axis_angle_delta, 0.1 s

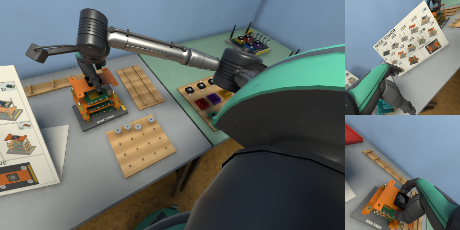R 543 -195 132, 4 -2 -100, 98 -18 4, 53, tips 15 13 124, 24 81 125, 7 81 125, -10 43 56, -22 41 51. L 383 371 213, 0 0 -100, -88 48 0, 96, tips 15 12 123, 21 -106 124, 4 -106 125, -13 -107 122, -28 -104 102. Base. Head -46 46. Camera 112 -58 484, 38 -50 -78, -71 -70 9

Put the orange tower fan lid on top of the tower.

right position: -0.4 1.0 -0.3; rotation: 0.50 0.51 -0.70 0.7; gripper: 3.8; thumb: 0.0 0.9 -0.1; index: 0.0 -0.5 0.0; middle: 0.0 -0.5 -0.1; ring: 0.0 0.0 0.0; little: 0.0 0.0 0.0
left position: 0.0 0.0 0.0
base: 0.0 0.0 0.0
